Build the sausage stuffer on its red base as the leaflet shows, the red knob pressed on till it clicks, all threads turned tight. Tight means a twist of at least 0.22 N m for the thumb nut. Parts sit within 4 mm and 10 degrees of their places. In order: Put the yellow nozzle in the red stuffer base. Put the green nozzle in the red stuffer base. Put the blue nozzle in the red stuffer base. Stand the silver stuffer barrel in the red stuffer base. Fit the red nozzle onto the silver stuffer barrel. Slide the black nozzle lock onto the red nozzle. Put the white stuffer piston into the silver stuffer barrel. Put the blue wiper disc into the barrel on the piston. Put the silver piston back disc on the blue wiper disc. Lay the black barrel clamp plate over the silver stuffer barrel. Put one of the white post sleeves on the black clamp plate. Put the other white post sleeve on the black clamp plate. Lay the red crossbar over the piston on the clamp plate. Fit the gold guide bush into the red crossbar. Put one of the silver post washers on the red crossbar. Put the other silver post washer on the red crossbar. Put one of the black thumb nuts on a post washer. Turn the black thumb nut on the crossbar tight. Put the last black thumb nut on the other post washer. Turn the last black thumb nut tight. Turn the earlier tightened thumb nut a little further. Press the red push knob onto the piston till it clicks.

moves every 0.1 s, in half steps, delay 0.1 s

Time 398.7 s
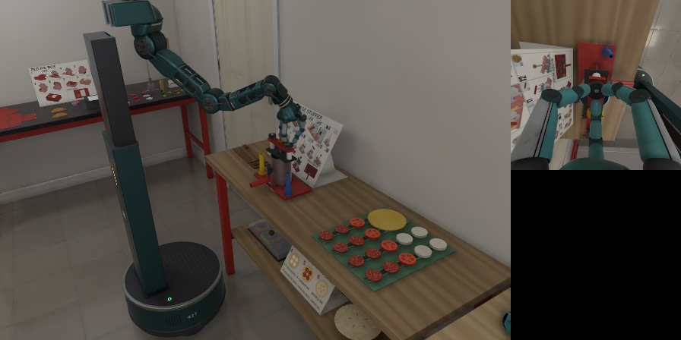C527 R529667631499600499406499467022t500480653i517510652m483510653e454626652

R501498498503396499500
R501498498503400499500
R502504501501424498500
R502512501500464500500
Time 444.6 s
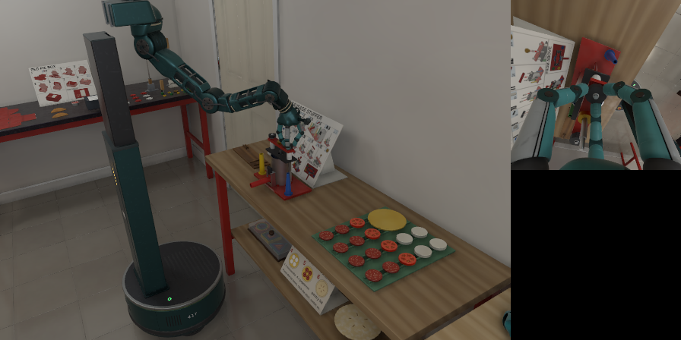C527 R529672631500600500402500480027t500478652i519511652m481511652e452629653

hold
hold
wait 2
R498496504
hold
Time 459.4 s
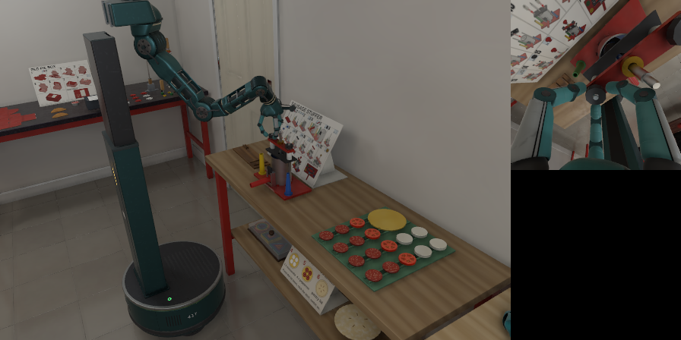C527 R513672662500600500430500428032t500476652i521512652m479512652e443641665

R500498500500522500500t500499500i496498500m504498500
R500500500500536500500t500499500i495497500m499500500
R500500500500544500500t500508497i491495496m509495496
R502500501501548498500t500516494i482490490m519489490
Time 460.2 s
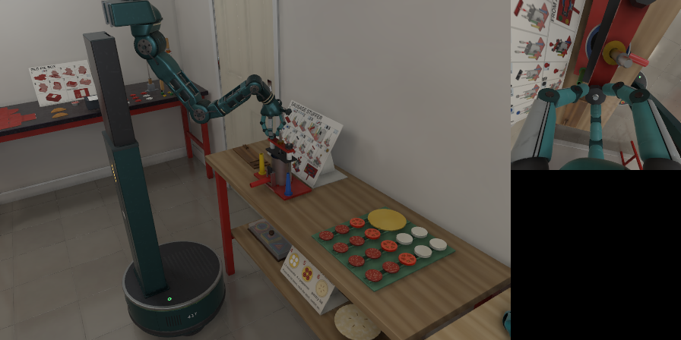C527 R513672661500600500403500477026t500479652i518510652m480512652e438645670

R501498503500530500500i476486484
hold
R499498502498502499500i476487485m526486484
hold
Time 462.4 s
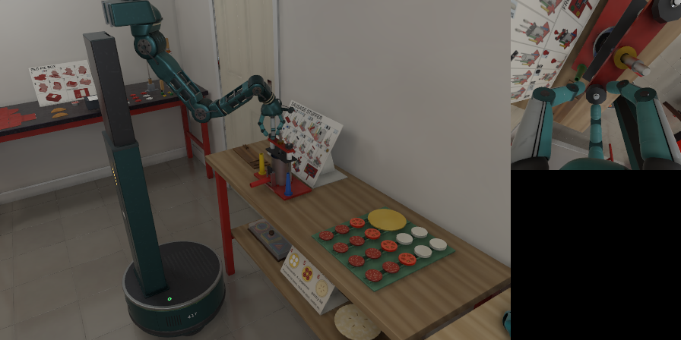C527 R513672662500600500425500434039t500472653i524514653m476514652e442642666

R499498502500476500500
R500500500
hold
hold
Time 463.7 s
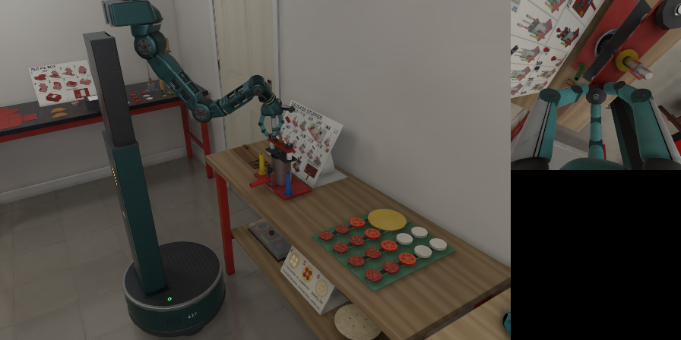C527 R514672661500600500414500449028t500479652i519511652m480512652e440643667

R497498501500548500500t500517492i479488488m520489489
R497498501500550500500t500518491i477487486m522487488
R499498502500550500500t500520489i475485484m524486486
R499498502500546500500
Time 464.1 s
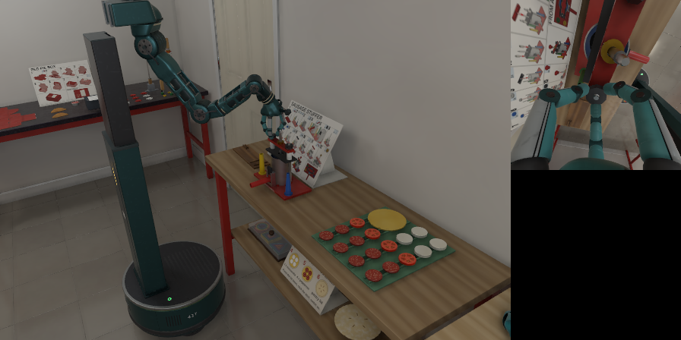C527 R513672662500600500401500487027t500479652i520511652m481511652e438645670

R500498500500528500500t500520490
R500498500m522487487
R500498500500504500500
hold
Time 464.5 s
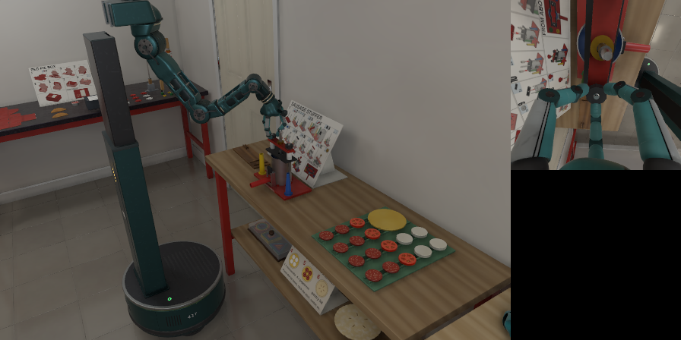C527 R513672662500600500400500494026t500479652i520511652m482511651e438645671

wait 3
Rt500511496i486492494m511494495
Rt500499500i499500500m501500500
Ri501500500m499500500
Rt500499500i501501500m499501500
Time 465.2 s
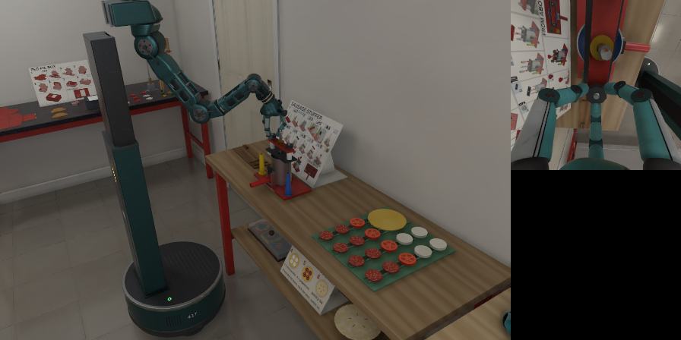C527 R513672662500600500400500495031t500477653i521512653m480512652e438645671

Rt500499499i501501499m499501499
Rt500498499i502501499m498501499
Rt500497499i503501499m497502499
Ri502501500m498501500
Rt500498500
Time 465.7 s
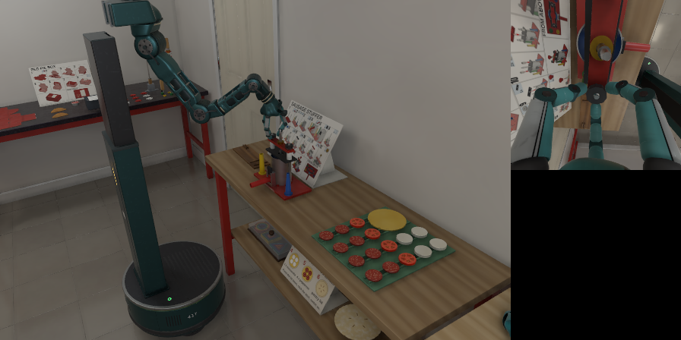C527 R513672662500600500400500495037t500474652i524514652m477513651e438645671

Rt500499501
R498500499498486499500m499500501
R499500497498460499500
R499500497499442502500
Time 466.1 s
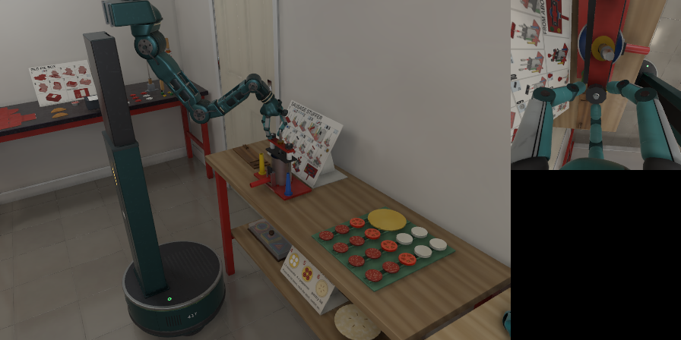C527 R513672661500600499403500476038t500473653i524514652m476514652e438645670

R501500498499436502500
R503498499500436500500t500499500
R500498500502436501500
R500498500502452501500
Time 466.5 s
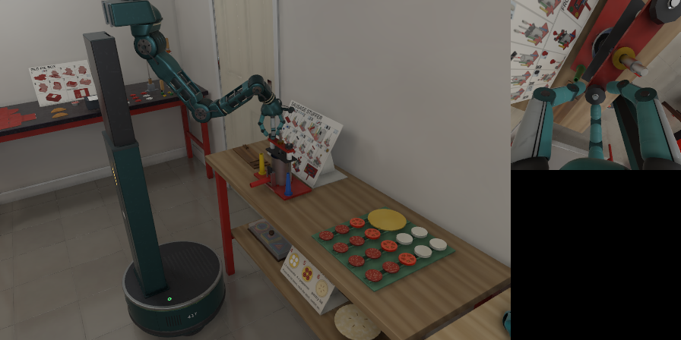C527 R513672661500600499422499437039t500472653i524514652m476514652e442642666

R500500500501478498500
hold
R500500500500500500500
hold
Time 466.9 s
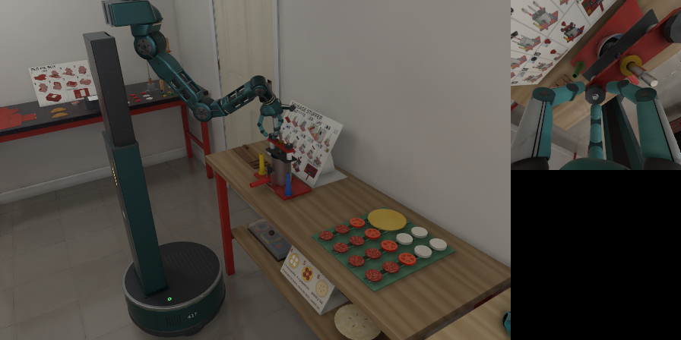C527 R513672661500600499429500430039t500472653i524514652m476514652e443641665

hold
R500500500t500506500i496498500m504498500
R500500500502502501500
R498500499502504501500i496498500m504498500
R500500500500508500500t500501500i496498500m504498500
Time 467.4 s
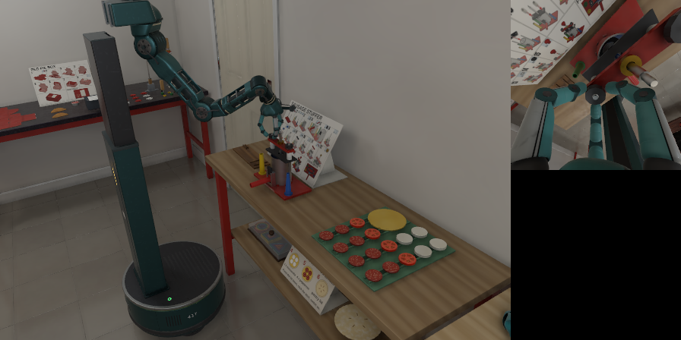C527 R513672661500600500428500430032t500476653i521512652m479512653e443641665

R500500500500520500500i496498500m500500499
R500500500500534500500t500502499i499500500m501499499
R500500500500542500500t500510496i491495495m511494495
R499500502500546500500t500516493i484491491m519489491
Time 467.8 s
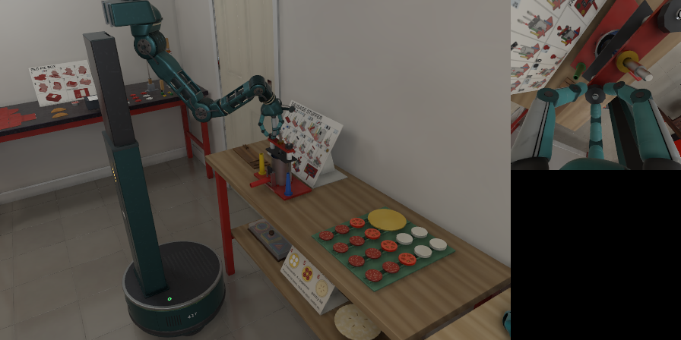C527 R513672661500600500416500445030t500476653i519511653m479512652e441643667

R499500502498548499500t500516493i483490491m520488490
R499500502498548499500t500517492i482490490m521487488
R500500500500548500500t500518492i479488488m524486487
R498498499500546500500t500519490i476486485m526485484
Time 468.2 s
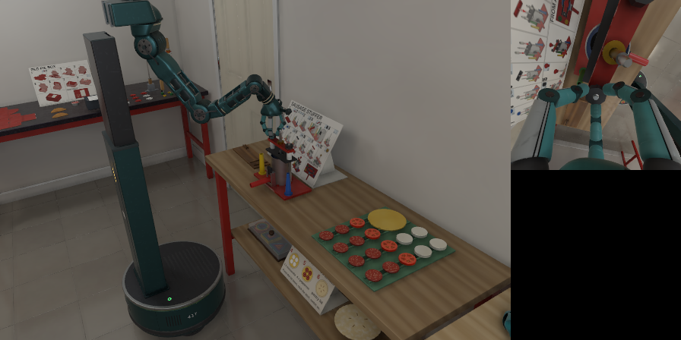C527 R514672661500600500402500478027t500480652i519511652m480512652e439645670

R497498501500530500500t500518491
hold
Ri476487485m527485484
hold
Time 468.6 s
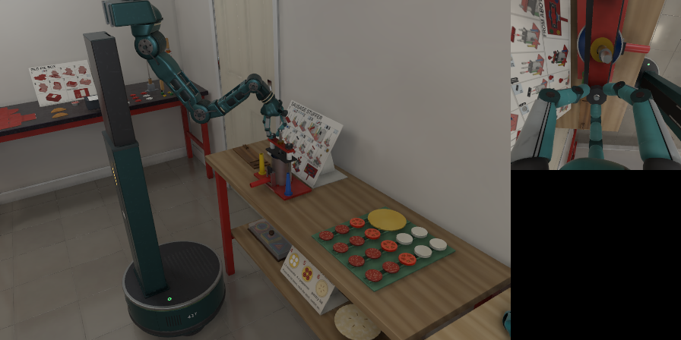C527 R514672661500600500400500494026t500480651i519511652m480512652e438645671

hold
Rt500509497i487493494m514492494
Rt500499500i499500500m501500500
Ri501500500m499500500
Rt500499500i501501500m499501500
Rt500499499i501501499m499501499
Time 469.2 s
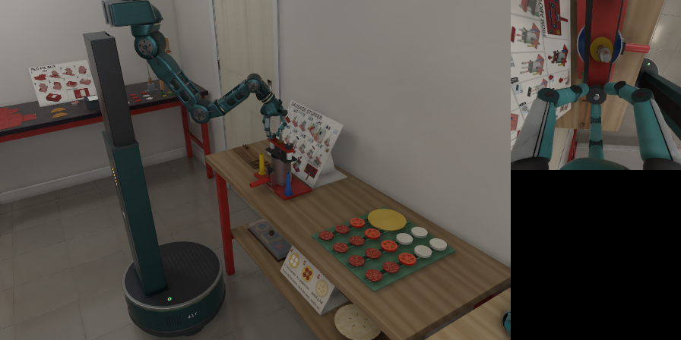C527 R513672661500600500400500495031t500478652i521512652m478512653e438645671

Rt500498499i501501499m498501499
Rt500498499i502501499
Rm499501500
R498500499499486502500t500498500i501501500
R497500501499460502500t500498501i501501501
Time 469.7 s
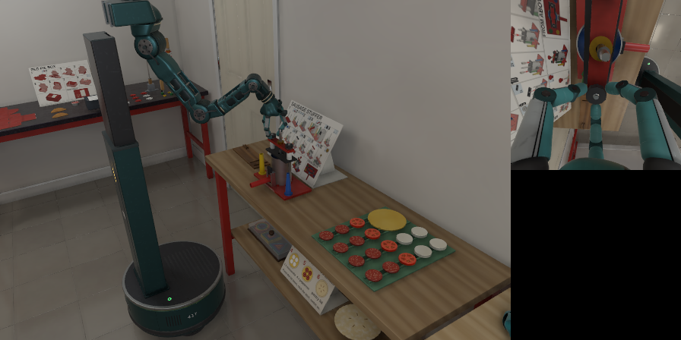C527 R513672661500600500400500494035t500475651i523513651m477513652e438645670

R497500501500442500500t500498501m499500501
R498500499500436500500t500498501
R501500498500436500500
R500500500502436501500
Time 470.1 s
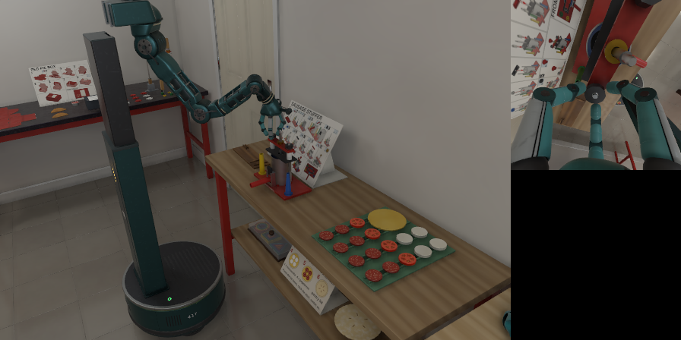C527 R513672661499600499412499452038t500473652i524514652m476514653e441643667

R500498500502452501500
R500498500501478498500
R500500500500494500500
hold
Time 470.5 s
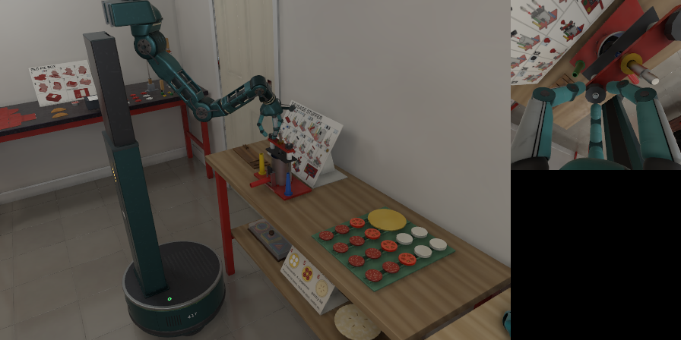C527 R513672661500600499429499429038t500473652i524514652m476514653e442641665

hold
hold
R503500499501502498500t500505500i496498500m505497500
hold
R500500500500504500500t500505500i496498500m505497500
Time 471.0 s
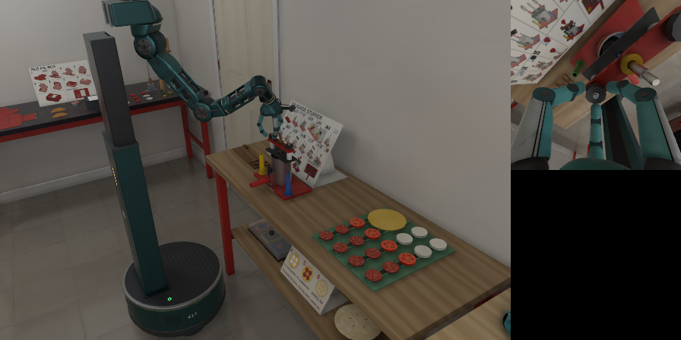C527 R513672661500600500429500430035t500475652i523513652m478513653e442641665

R500500500500508500500t500501500i496498500m505497500
R500500500500520500500i499499500m502499499
R500500500500534500500t500509496i490494495m511494494
R500502500500542500500t500517492i481489489m520488488
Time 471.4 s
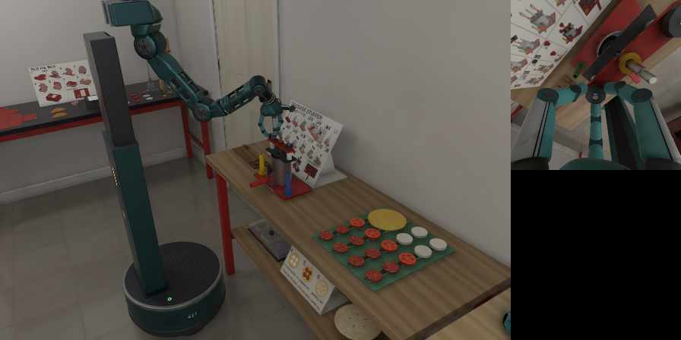C527 R513672661500600500419500441029t500476653i520512653m480511653e441642666

R500500500500546500500t500522489i475485484m526485484
R501498498500548500500t500521490i476486486m524486485
R501498498500546500500
R502498501501536498500i479487487
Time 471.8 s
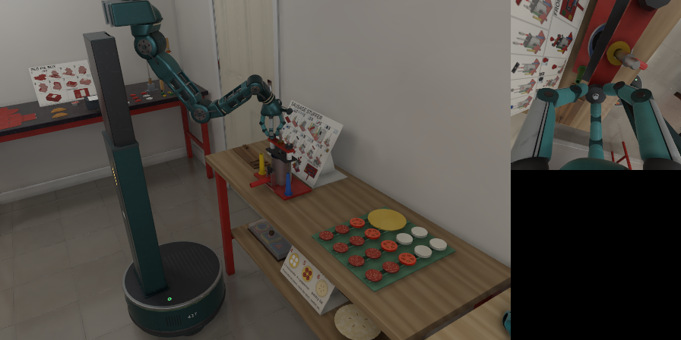C527 R513672661499600500404500472026t500477652i517510651m481511652e439644669

R503498504498524499500i480488488m525485485
R503498504498520499500
R503498504500518500500
R503498504500518500500
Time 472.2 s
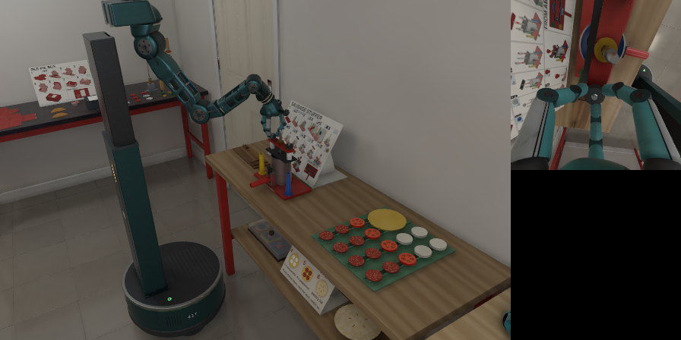C527 R513672661500600500401500485026t500477652i517510651m481511652e438645670

R504498502500518500500m525484485
Rm525484485
Ri481488488m525484485
Ri481488488m525484484
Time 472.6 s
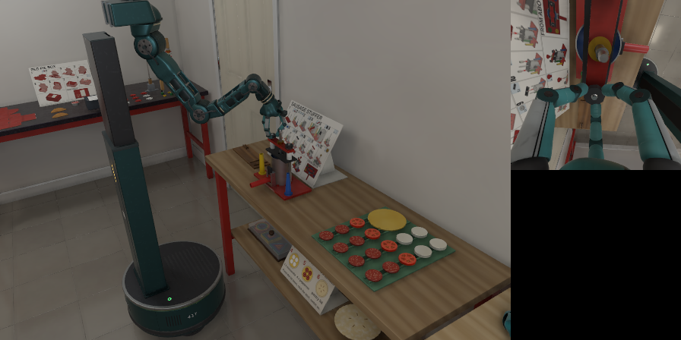C527 R513672661500600500400500493026t500477652i517510651m481511652e438645670

Rm525483485
Rm524483485
Rm524483485
Rm524483485
Rm524483485
Ri481488489m524482485
Ri481488489m524482485
R502500501500500500500m524482484
Rm524482484
Ri481488489m524482485
Ri481488489m524481485
R500500500500500500500i482488489m523481484
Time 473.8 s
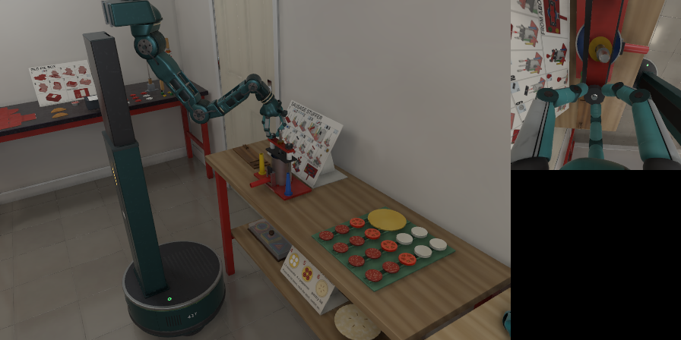C527 R513672661500600500400500492026t500477652i517510651m481511652e438645670

Ri482488489m523481484
Rt499521490i482488489m523481484
Rt499521490i482488489m523481484
Rt499520490i483489489m523483485
Rt500510496i491494496m511491494
Rt500499500i500500501m500500501
Ri501501500m499500500
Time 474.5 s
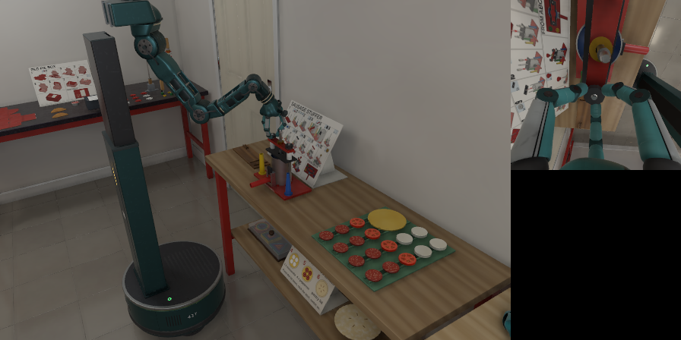C527 R513672661500600500400500491028t500476652i517510652m480512652e438645670

Rt500499500i501501500m499501500
Rt500499499i502501499m499501499
Rt500497499i503501499m498501499
Rt500491500i510506500m492505499
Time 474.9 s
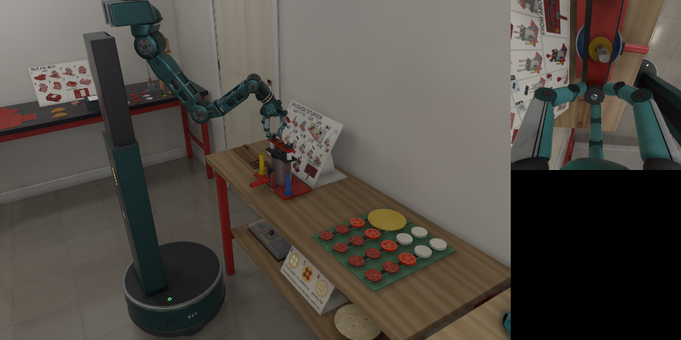C527 R513672661500600500400500492034t500473652i520511651m477513652e438645670

Rt500487501i513508501m487507500
Rt500490500m490506500
Rt500495500i507504501
Rm499501500
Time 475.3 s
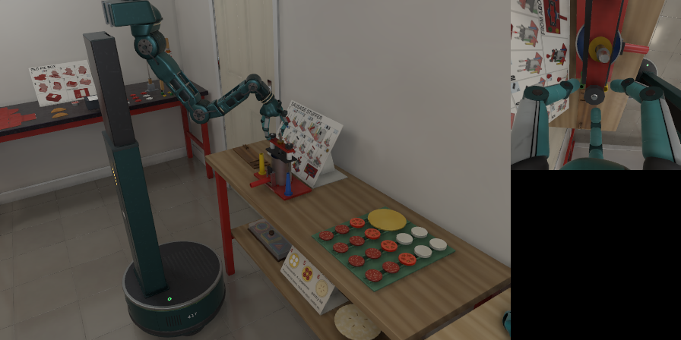C527 R513672661500600500400500492058t500462652i532518652m467519652e438645670

hold
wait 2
R501488503500504500500
R503472504500506500500
R501456507
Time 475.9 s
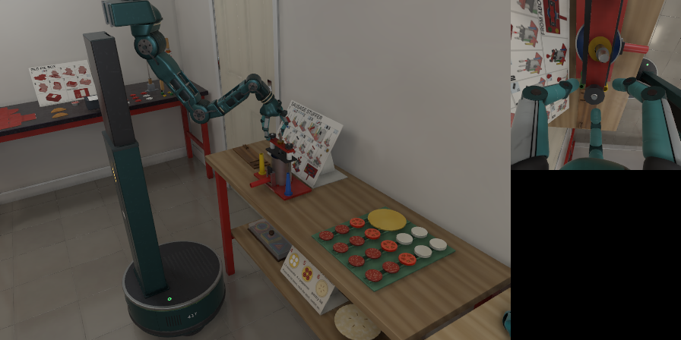C527 R513670661500600500400500494059t500462652i533519652m467519652e439644670

R497448514500498500500
R489450537500490500500
R483458566500482500500
R478470588500474500500
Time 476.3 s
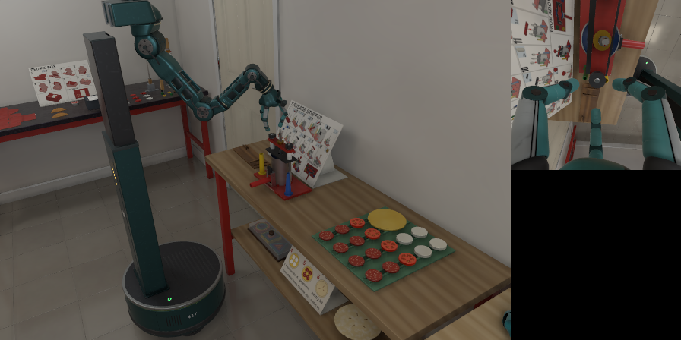C527 R511659670500600500401500487059t500462652i533519653m467519652e442642673

R475480598499470502500
R473488601499466502500
R474492599500464500500
R475498598502462501500
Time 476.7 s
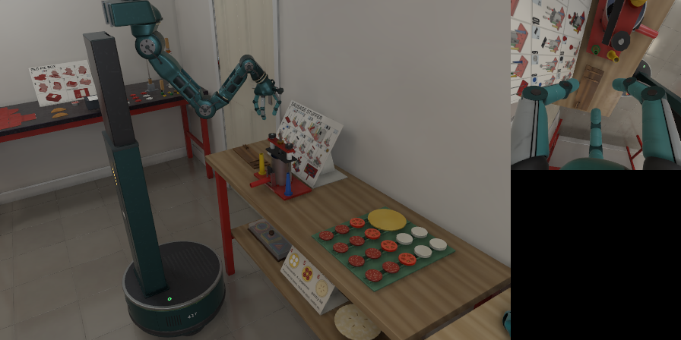C527 R506656689500600499406500466059t500462652i533519653m467519652e441643682

R475504598502462501500
R474510599502464501500
R476514600502466501500
R478518600500470500500
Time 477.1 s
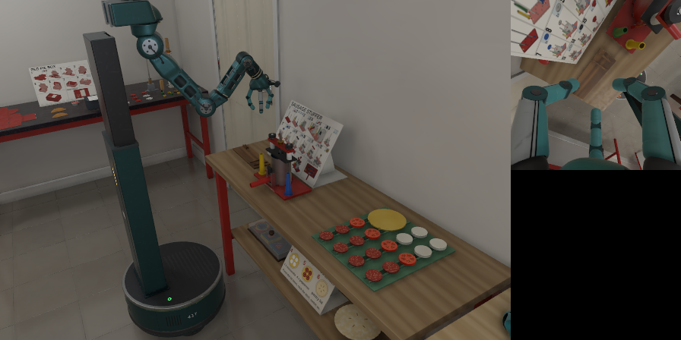C527 R500657714500600500421500439059t500462652i533519653m467519652e439644691

R479520598500474500500
R479524598502480501500
R480524596502488501500
R481520590
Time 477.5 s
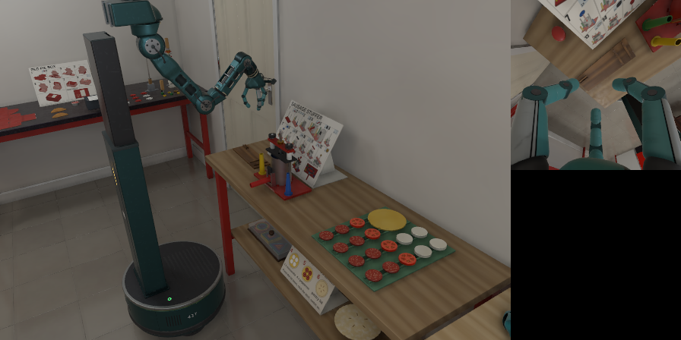C527 R496662735499600499431499427059t500462652i533519653m467519652e436644700

R484512580
R487506561
R492502544
R496500525
